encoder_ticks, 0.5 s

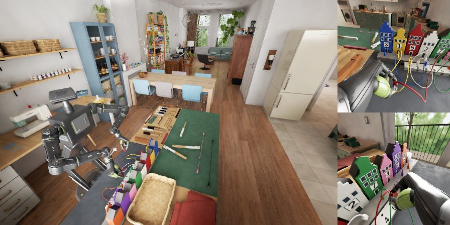R joints 77 36 -98 97 26 -85 156, 611 -205 117, 59 20 -78, 32 -95 0, 0, tips 15 36 124, 16 58 126, 7 45 63, -10 43 56, -22 42 51. L joints 70 43 -100 123 12 -67 139, 468 57 98, 25 -58 -78, -91 -41 1, 1, tips 8 -35 124, 16 -56 126, 7 -45 62, -11 -43 56, -22 -42 51. Torso joints 437. Base. Camera 1183 -753 1077, -27 82 -51, 95 30 -2
2928,2462,939,3150,2346,1081,3821,0,15,36,124,16,58,126,7,45,63,-10,43,56,-22,42,51,2845,2532,909,3450,2186,1290,3630,1,8,-35,124,16,-56,126,7,-45,62,-11,-43,56,-22,-42,51,437,0,0,2048

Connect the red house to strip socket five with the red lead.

2882,2409,923,3044,2310,1141,3836,0,18,55,116,20,37,117,7,45,63,-10,43,56,-21,42,52,2846,2533,909,3451,2187,1289,3629,0,12,-48,120,18,-43,121,7,-45,63,-10,-43,56,-22,-42,52,437,0,0,2048
